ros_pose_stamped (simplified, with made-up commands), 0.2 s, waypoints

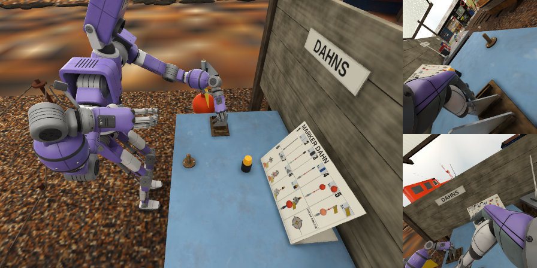R 263 -402 1290, 27 84 -47, 95 -31 0, 96, tips 15 -12 123, 21 106 124, 4 106 125, -13 107 122. L 590 14 878, 28 -8 -96, 3 100 -7, 0, tips 15 -39 124, 24 -52 125, 5 -51 125, -10 -40 61. Base. Camera 443 -885 1658, 2 71 -71, 100 -4 -2
right_pose: {position: {x: 0.2625, y: -0.4022, z: 1.2898}, orientation: {x: -0.694, y: -0.504, z: -0.415, w: 0.304}}
right_gripper: {position: 0.0960}
right_thumb: {thumb_x: 0.0150, thumb_y: -0.0121, thumb_z: 0.1230}
right_index: {index_x: 0.0211, index_y: 0.1057, index_z: 0.1242}
right_middle: {middle_x: 0.0040, middle_y: 0.1064, middle_z: 0.1253}
right_ring: {ring_x: -0.0125, ring_y: 0.1067, ring_z: 0.1216}
left_pose: {position: {x: 0.5900, y: 0.0139, z: 0.8781}, orientation: {x: 0.010, y: 0.989, z: -0.038, w: 0.142}}
left_gripper: {position: 0.0000}
left_thumb: {thumb_x: 0.0151, thumb_y: -0.0387, thumb_z: 0.1238}
left_index: {index_x: 0.0241, index_y: -0.0517, index_z: 0.1249}
left_middle: {middle_x: 0.0054, middle_y: -0.0512, middle_z: 0.1252}
left_ring: {ring_x: -0.0100, ring_y: -0.0403, ring_z: 0.0613}
base: {forward: 0.0000, left: 0.0000, turn_left: 0.000}

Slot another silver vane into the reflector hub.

right_pose: {position: {x: 0.2625, y: -0.4018, z: 1.2904}, orientation: {x: -0.693, y: -0.505, z: -0.416, w: 0.302}}
right_thumb: {thumb_x: 0.0149, thumb_y: -0.0120, thumb_z: 0.1231}
right_index: {index_x: 0.0211, index_y: 0.1056, index_z: 0.1243}
right_ring: {ring_x: -0.0126, ring_y: 0.1067, ring_z: 0.1216}
left_pose: {position: {x: 0.5906, y: 0.0124, z: 0.9151}, orientation: {x: 0.004, y: 0.990, z: -0.035, w: 0.140}}
left_gripper: {position: 0.0002}
left_thumb: {thumb_x: 0.0171, thumb_y: -0.0570, thumb_z: 0.1168}
left_index: {index_x: 0.0216, index_y: -0.0427, index_z: 0.1211}
left_middle: {middle_x: 0.0049, middle_y: -0.0413, middle_z: 0.1202}
left_ring: {ring_x: -0.0100, ring_y: -0.0422, ring_z: 0.0557}
base: {forward: 0.0000, left: 0.0001, turn_left: 0.000}
